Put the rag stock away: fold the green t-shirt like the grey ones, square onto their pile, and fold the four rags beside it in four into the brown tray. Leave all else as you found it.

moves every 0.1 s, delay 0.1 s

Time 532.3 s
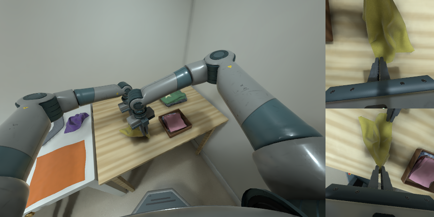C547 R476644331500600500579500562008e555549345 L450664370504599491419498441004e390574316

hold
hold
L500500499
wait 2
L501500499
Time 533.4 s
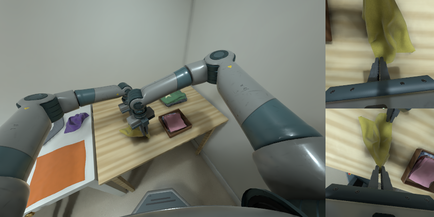C547 R476644331500600500579500562008e555549345 L450665370504599491419498441004e390575316

hold
L502500499
L503500500
L505501501
L507500502
L509500502
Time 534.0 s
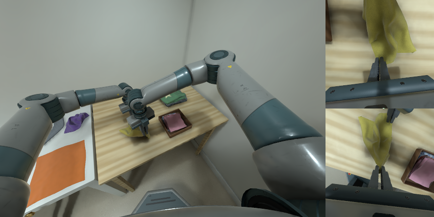C547 R476644331501600500579500562008e555549345 L450666370504599491419498441004e391575317

L510500503
L512501504
L514501505
L515500505
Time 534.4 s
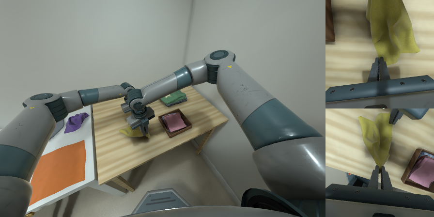C547 R476644331501600500579500562008e555549345 L453666371504599491419498441004e394576318

L515500505
L516500505
L516501504
L516500504
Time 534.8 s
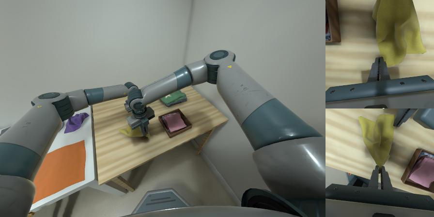C547 R476644331501600500579500562008e555549345 L458666373504599491419498441004e398577320

L516500503500500499500
L516500502
L516500502
L516500501
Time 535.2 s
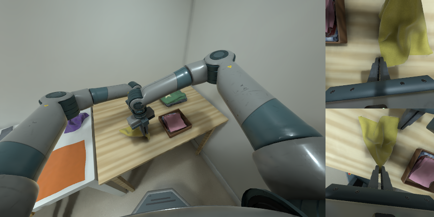C547 R476644331500600500579500562008e554549345 L463666375505599490419498441004e403577322

L515499501
L513499501
L511499500
L507500500
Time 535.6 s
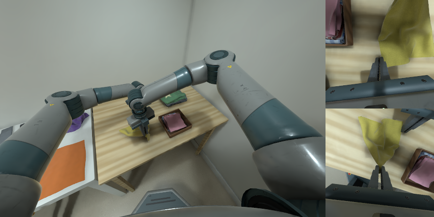C547 R476644331500600500579500562008e554549345 L468666376505599490419498441004e407578324

L505499499
hold
hold
L502499499
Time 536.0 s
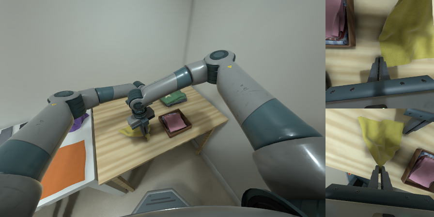C547 R476644331500600500579500562008e554549345 L470666376505599490419498441004e408578324

hold
hold
hold
hold
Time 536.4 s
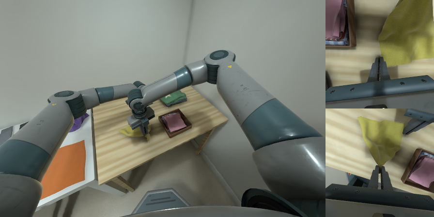C547 R476644331500600500579500562008e554549345 L470666376505599491419498441004e408578324

L500497499500500500536
L500494499
L500490500
L499486500
L498482500
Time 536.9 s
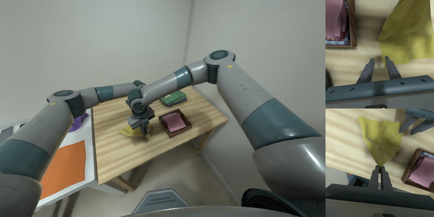C547 R476644331500600500579500562008e554549345 L470665376505599490419498441040e408577324

L496479500500500501500
L493478501
L490477501501500501500
L485478500
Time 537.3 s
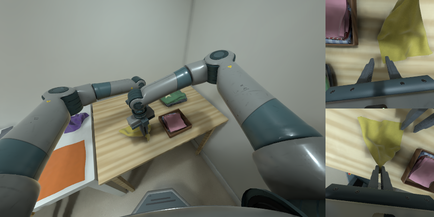C547 R476644331500600500579500562008e554549345 L469658376504599491419498441040e406573324

L481479499
L477482499
L476485499
L478488499501500500500
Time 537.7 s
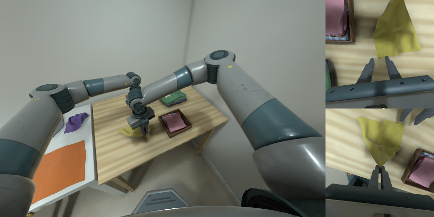C547 R476644331500600500579500562008e555549345 L462651377504600492419498441040e401569323

L480490498
L485493498
L489495499500500501500
L495497499
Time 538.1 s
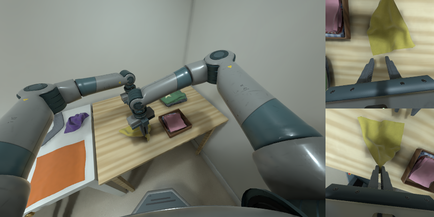C547 R476644331500600500579500562008e555549345 L455649376504600493419499441040e395567320

hold
hold
hold
L499499497
L497499495
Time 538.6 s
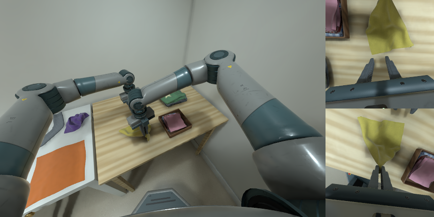C547 R476644331500600500579500562008e555549345 L454648376504600492419498441040e394567320

L495500491499499499500
L493500487499499498500
L490502483499499498500
L488503481499499498500
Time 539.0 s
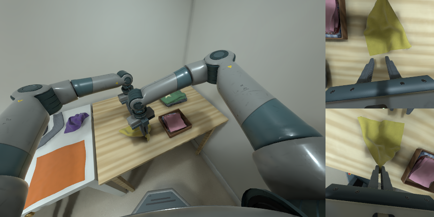C547 R476644331500600500579500562008e554549345 L452649373505600492420499441040e392567319

L487505479498499498500
L488507478498499498500
L489509477498499498500
L489511477498500498500
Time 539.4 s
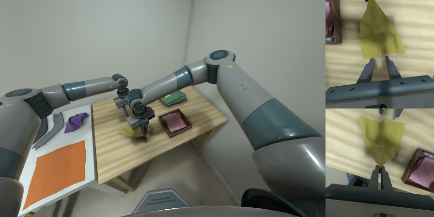C547 R476644331500600500579500562008e555549345 L448651367507599490420500440040e385568315

L490515478498500498500
L492519480
L496521484
L499521488499500500500
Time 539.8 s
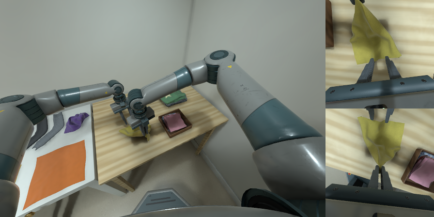C547 R476644331500600500579500562008e555549345 L444656360509599488420500439040e379571310

L501518492
L502516494
L502512496
L502508498
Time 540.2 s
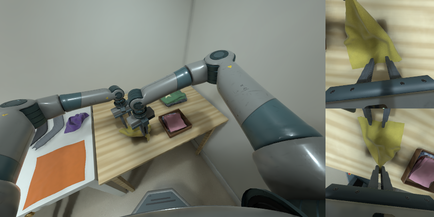C547 R476644331500600500579500562008e555549345 L444663357509599487420500440040e378575309

hold
hold
L501500499
hold
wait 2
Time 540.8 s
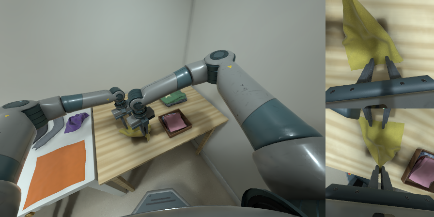C547 R476644331501600500579500562008e555549345 L444665357509599487420500440040e379577309

hold
L501500499
L501502499
L501503499
L502503498
L502502498
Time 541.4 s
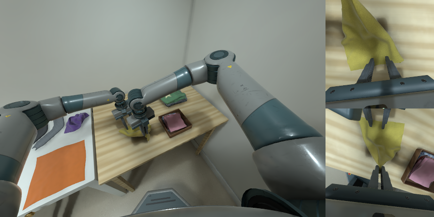C547 R476644331501600500579500562008e555549345 L444666357509599487420500440040e379577309

L502502498
L501503499
hold
L501502499
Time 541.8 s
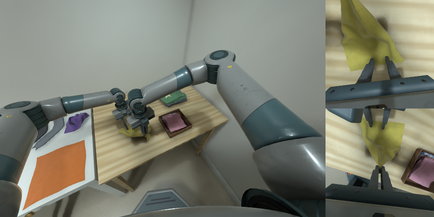C547 R476644331501600500579500562008e555549345 L445666357509599488420500439040e379577309

hold
hold
R501499500 L501502499500500500494
hold
L501501498500500500494
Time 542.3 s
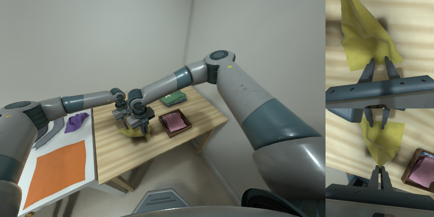C547 R476644331501600500579500562008e555549345 L445666357509599488420500439034e379577309

hold
L501501498500500500494
hold
L500502499500500500494
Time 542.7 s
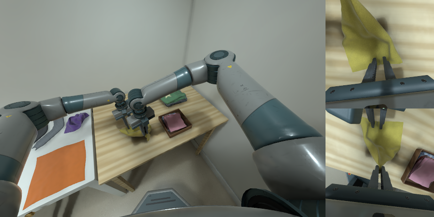C547 R476644331501600500579500562008e555549345 L445666357509599488420500440022e379577309

hold
L500501499500500500494
hold
L501502499500500500497
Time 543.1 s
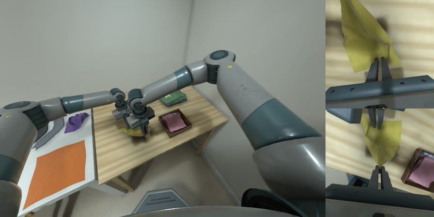C547 R476644331500600500579500562008e555549345 L445666357509599488420500440011e379578309

hold
L501502499499500500497
hold
hold
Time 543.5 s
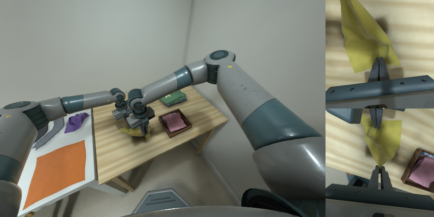C547 R476644331500600500579500562008e555549345 L445666357509599488420500440002e379578309

hold
hold
L500501498
hold
hold
L501502499
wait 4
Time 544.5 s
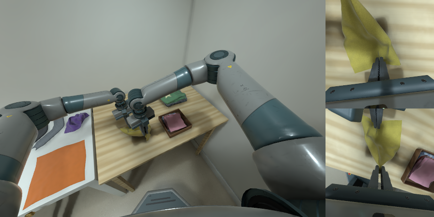C547 R476644331500600500579500562008e555549345 L445666357510599487420500440002e379578309

hold
hold
L500501499
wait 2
L500499499
R500498499 L500497501501500501500
R500497499 L499493503
R499495500 L498487505502500501500
R499494500 L497482507502500501500
R499492501 L495478509503500502500
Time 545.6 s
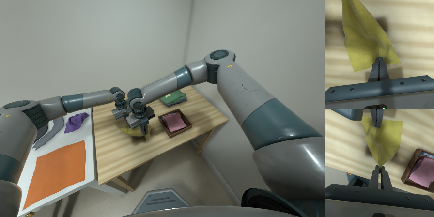C547 R476643331501600500579500562008e555548345 L444665358509599488420500440002e379576309

R498492501 L495475512503500502500
R497491503 L494474514503500502500
R496491503500500501500 L494473514502500502500
R496490504 L494473515503500503500
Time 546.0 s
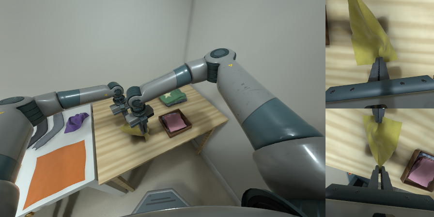C547 R475641332501600500579500562008e554547345 L442657362507599491420501440002e378572309

R496490504 L495473515
R496491505 L495474515503500503500
R495491505 L494474515
R495491506 L494474516503499502500
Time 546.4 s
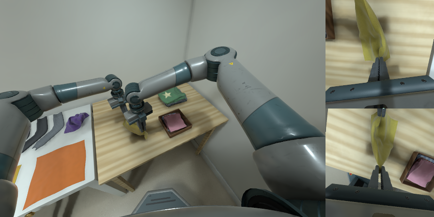C547 R473638334500600500579500562008e554546345 L440648367504600494420500439002e379567311

R494490507 L495474517503499502500
R494490508 L495475517503499502500
R493490509 L496476517503499502500
R494491509 L496477516502499502500
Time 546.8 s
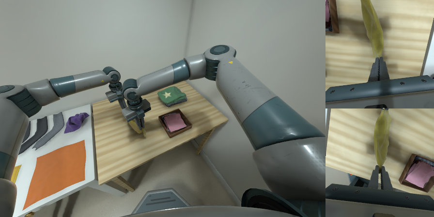C547 R471635336500600500579500562008e552544345 L438640373502600497421500439002e380562312

R494493507 L497480514502500502500
R495494506 L498483512502500502500
R497495504 L499488508
R498496503 L499492505
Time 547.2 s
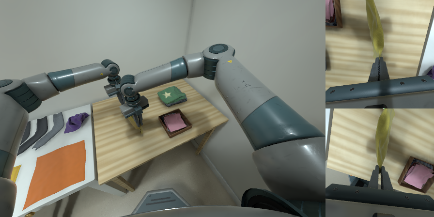C547 R468633339500600499579500562008e551544344 L436633379500600500421500438002e382559313

hold
R500498500
hold
hold
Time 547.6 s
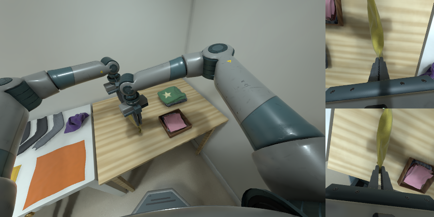C547 R468632340500600500579500562008e550543344 L436631380500600500421500438002e382558314

hold
hold
hold
hold
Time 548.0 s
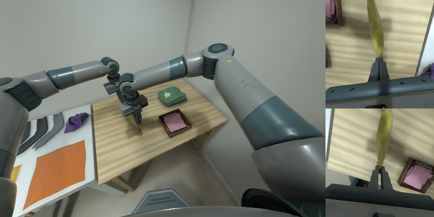C547 R467632340500600500579500562008e550543344 L436631380500600500421500438002e382558314

hold
hold
hold
hold
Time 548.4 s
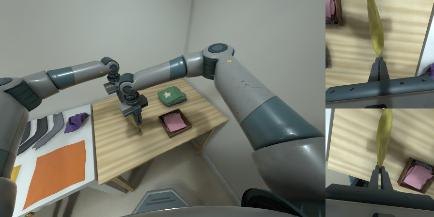C547 R467632340500600500579500562008e550543344 L436631380500600500421500438002e382558314

R504500502501500500500 L504498502
R508500504501500499500 L507498506501500499500
R514501509502500498500 L511499512501500498500
R518503512502499497500 L514500516502500497500
R521505514504499496500e505496500 L516501519503500496500
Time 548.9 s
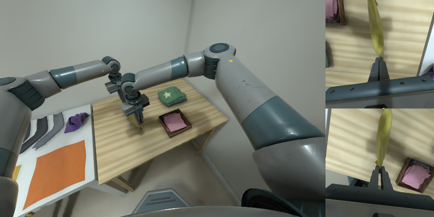C547 R470632342501600501579498562008e551543344 L438631383501600501421502438002e384558315

R521508514505500495500 L517502519505499495500
R515511510506500493500 L512505514506500493500
R508514504506500492500 L506508508507500492500
R498518497507500491500 L497514499508500491500
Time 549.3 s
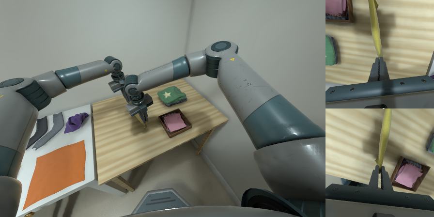C547 R476635347507600506578490562008e552542344 L442633389508600506422509438002e387560317

R492521491508500490500 L491519493509500490500
R487521488509500490500 L487521488509500489500
R485519486509500490500 L485520486508500490500
R483515485508500491500 L483517485507500491500
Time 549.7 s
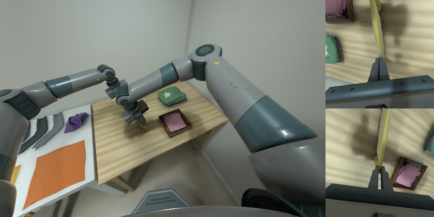C547 R473642344519597515576476560008e541544343 L440639387519597515424524440002e378566310

R482513484507500491500 L482514484506500492500
R482512484505500493500 L482512484505500493500e473511471
R482513483504500495500 L481513483504500495500e478507476
R482514483 L482516483e482508478
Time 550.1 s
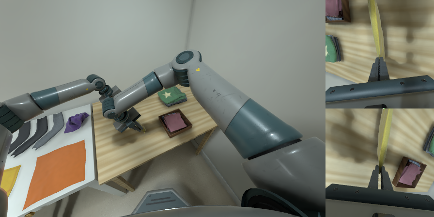C547 R467647340529593522573464558008e525547339 L434644382528593522427536442002e367571299

R483516484 L483518484e487509483
R484518485 L484519486
R484519486e484523492 L484521486
R483518486e488531493 L484521486
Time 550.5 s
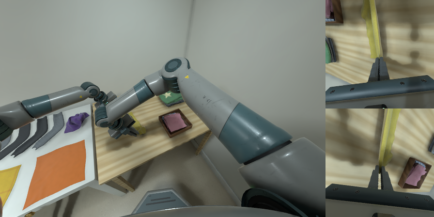C547 R461653335530592524572462557008e516552336 L427651377529593523427537443002e361573293

R483517486e490537493 L483521485
R484517485e491538492 L484520485
R485515486e490531491 L485518486
R488512488e489520491 L487515488
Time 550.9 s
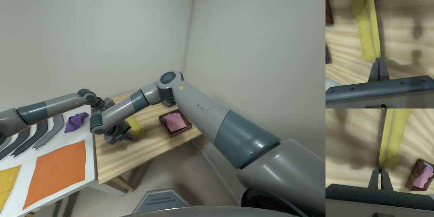C547 R455659330530593523573462557008e512563333 L421658373529593523427537443002e358576287

R490509490 L490512490
R493506492 L493508493
R495504495 L495506495
R498502497 L498503497
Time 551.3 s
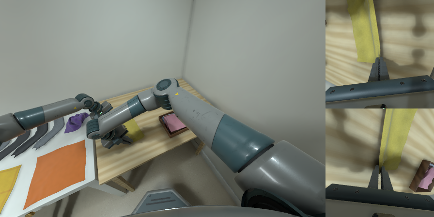C547 R451663327530592524573462557008e508569330 L418663370529593523427537442002e356578284

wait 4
R501499499
L502498500
hold
hold
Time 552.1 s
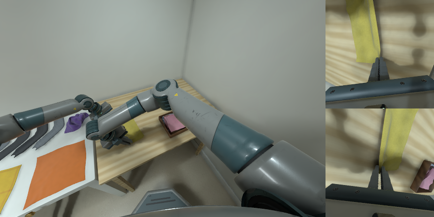C547 R451664327530593524573462557008e507569330 L417664369529593523427537442002e355578283

hold
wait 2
R501499499500500500514 L501499499500500500520
hold
hold
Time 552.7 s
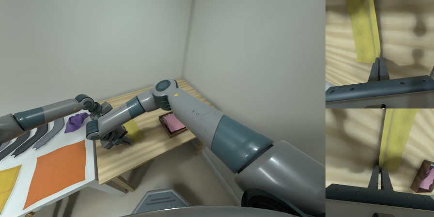C547 R451664327530593524573462557017e507569330 L417664369529593523427537442005e356578283

hold
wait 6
R499498497 L499497498
R496496495 L496496496
R493494492500500501500 L493493493
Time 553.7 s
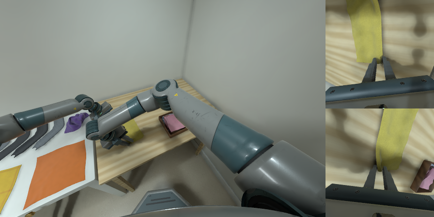C547 R451664327530592524573462557022e507569330 L417664369529593523427537442022e355578283

R490491491 L490490491
R492485492499500502500 L490485491
R495480494498499502500 L491480491498499502500
R500472498495497505500 L493473492495497506500
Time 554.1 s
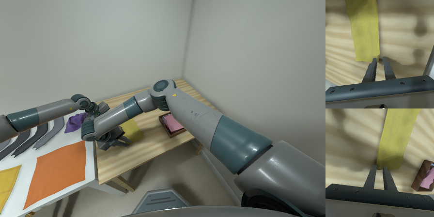C547 R448661324529593523573463557022e505568329 L414661367529593523427537442022e353576280

R504468502493494508500 L494468494492494509500
R507470506491492510500 L497469496492492510500
R509477506491490510500e538486520 L500476496492491508500
R510484508492489509500 L501484495492489506500
